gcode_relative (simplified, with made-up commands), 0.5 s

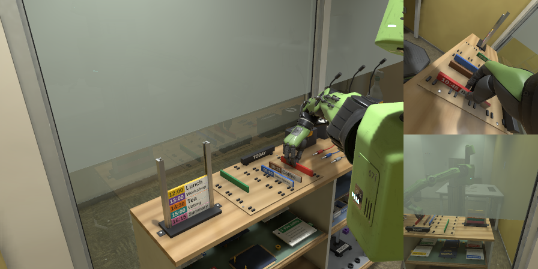R 49 -678 27, 6 5 -100, 84 53 7, 3, tips 15 38 125, 24 56 126, 6 56 126, -10 40 64. Base. Camera 402 494 698, 0 -91 -41, -100 3 -7

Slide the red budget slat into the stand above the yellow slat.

G91 G1 X0.2 Y-0.4 Z18.7 A1.0 B-1.6 C0.0 S0.0
M100 (thumb) -0.6 -1.4 0.4
M100 (index) 0.2 -1.4 -0.8
M100 (middle) -0.3 -1.2 -0.9
M100 (ring) 0.0 0.1 -3.8
